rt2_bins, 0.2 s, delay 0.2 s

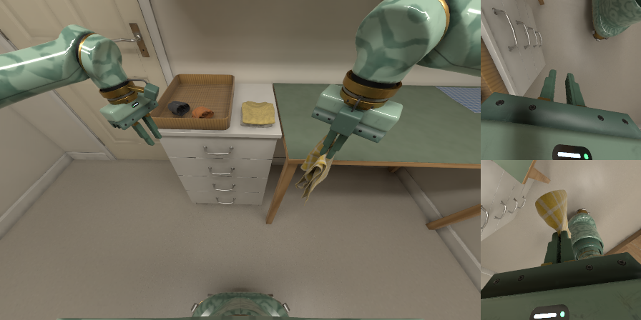R 429 -188 1003, 0 0 -100, -64 -77 0, 3. L 538 252 940, -4 -15 -99, -91 42 -3, 19. Base. Head 0 50. Camera 194 1 1253, 64 0 -77, 0 -100 0

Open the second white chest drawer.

0 128 128 128 128 128 128 243 128 128 128 128 128 128 211 126 136 128 128 128
